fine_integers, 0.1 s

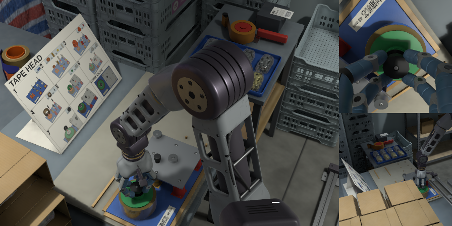R 651 -105 123, 1 -1 -100, 65 76 0, 21, tips 18 -18 147, 18 19 147, -18 16 146, -18 -12 148. Base. Camera 232 489 1169, 32 -61 -72, -89 -46 0
65116,-10481,12262,10901,29372,-48,2125,1819,-1833,14719,1842,1893,14665,-1842,1637,14590,-1842,-1191,14810,0,0,0

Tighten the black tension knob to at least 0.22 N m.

65027,-10294,12162,17465,26028,113,315,1819,-633,14219,1842,293,14065,-1842,237,14090,-1842,709,13910,0,21,7
